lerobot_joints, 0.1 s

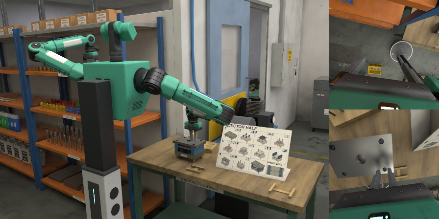R joints 47 47 -72 109 -122 86 60, 492 -227 165, 0 -1 -100, -3 -100 1, 21. L joints 42 122 -18 120 125 -100 17, 300 504 643, 0 0 -100, 0 -100 0, 110. Torso joints 867. Base. Camera -1069 -1122 773, 79 57 -22, 58 -82 -4
{"right_j1.pos": 46.5, "right_j2.pos": 47.0, "right_j3.pos": -71.6, "right_j4.pos": 109.1, "right_j5.pos": -122.4, "right_j6.pos": 85.8, "right_j7.pos": 60.2, "right_grip.pos": 19, "left_j1.pos": 41.5, "left_j2.pos": 122.4, "left_j3.pos": -18.1, "left_j4.pos": 120.2, "left_j5.pos": 125.1, "left_j6.pos": -99.9, "left_j7.pos": 16.6, "left_grip.pos": 100, "t1.pos": 867.2, "forward.pos": 0.0, "left.pos": 0.0, "turn_left.pos": 0.0}

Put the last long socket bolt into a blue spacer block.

{"right_j1.pos": 49.3, "right_j2.pos": 44.7, "right_j3.pos": -71.9, "right_j4.pos": 106.0, "right_j5.pos": -120.3, "right_j6.pos": 86.6, "right_j7.pos": 52.3, "right_grip.pos": 19, "left_j1.pos": 41.4, "left_j2.pos": 122.4, "left_j3.pos": -18.0, "left_j4.pos": 120.2, "left_j5.pos": 125.1, "left_j6.pos": -99.9, "left_j7.pos": 16.6, "left_grip.pos": 100, "t1.pos": 867.1, "forward.pos": 0.0, "left.pos": 0.2, "turn_left.pos": 0.0}
